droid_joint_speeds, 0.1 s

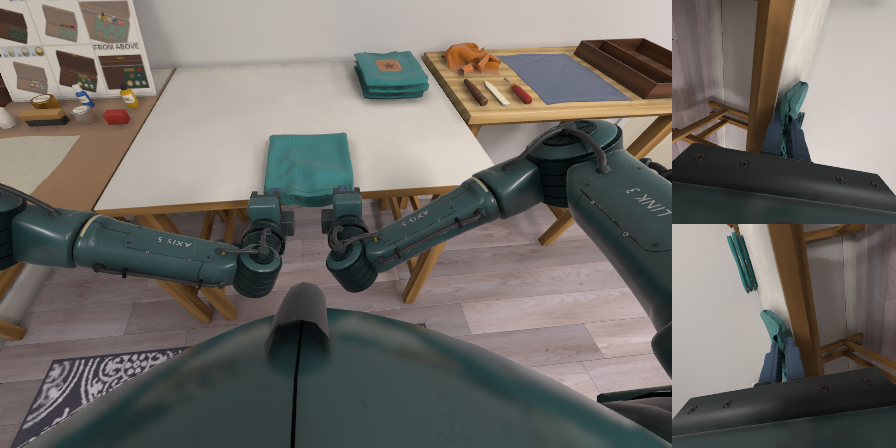R joints 78 19 -120 112 -5 -95 29, 506 -62 801, 96 -5 -26, -26 2 -96, 7. L joints 74 28 -116 114 -14 -86 23, 512 77 801, 96 -5 -26, 26 -2 96, 8. Torso joints 291. Base. Head -6 52. Camera 104 -7 1212, 62 -6 -78, -10 -100 0

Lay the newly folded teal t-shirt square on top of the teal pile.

[0.16, 0.11, 0.23, 0.16, 0.42, 0.11, -0.22, 0.96, 0.21, 0.08, 0.18, 0.19, 0.52, 0.08, -0.28, 0.93, 0.000, 0.000, 0.000, 0.00, 0.00, 0.00]
